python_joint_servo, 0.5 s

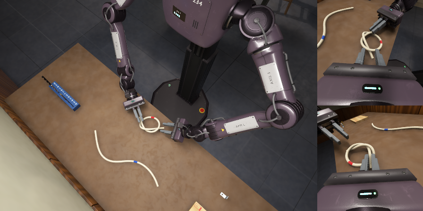R joints 29 31 -89 69 12 22 -131, 453 13 873, 42 84 -33, 87 -48 -13, 8. L joints 52 58 -115 92 9 19 -132, 411 145 909, 31 -77 -56, -93 -37 0, 29. Torso joints 926. Base. Camera 651 310 1943, -28 -24 -93, -66 75 1
right.servo_j([0.502, 0.547, -1.546, 1.198, 0.205, 0.386, -2.289])
right.gripper.move(0.008)
left.servo_j([0.915, 1.016, -2.006, 1.598, 0.159, 0.323, -2.302])
left.gripper.move(0.029)
torso.move(0.926)
base.move(0.000, 0.000, 0.000)

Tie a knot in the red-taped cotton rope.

right.servo_j([0.503, 0.545, -1.550, 1.191, 0.195, 0.381, -2.288])
right.gripper.move(0.000)
left.servo_j([0.876, 1.064, -2.018, 1.606, 0.186, 0.309, -2.313])
left.gripper.move(0.030)
